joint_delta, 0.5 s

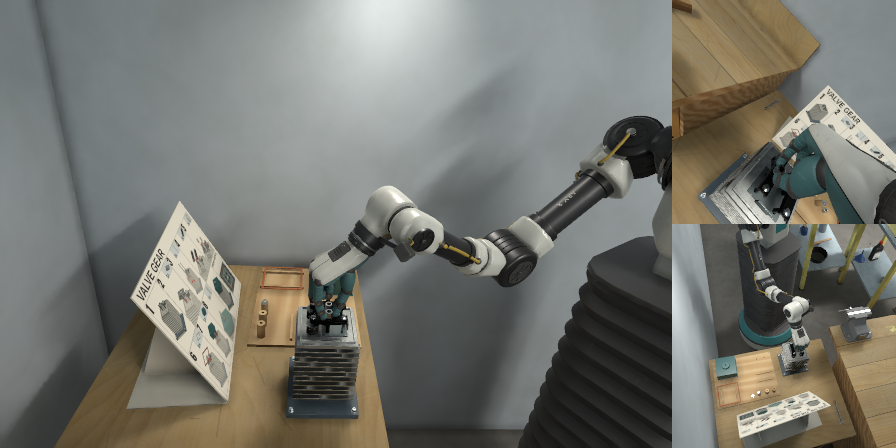R joints 37 14 82 5 -82 11, 606 -359 214, 0 -1 -100, 96 -26 1, 2, tips 14 35 125, 18 58 126, 7 45 70, -10 41 62, -22 41 55. Torso joints 401. Base. Camera 975 153 698, -53 -73 -43, -83 55 8

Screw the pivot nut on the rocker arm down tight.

R499500501500499500507t503496499i497504500m500500500r500500499l500500500 B500500500
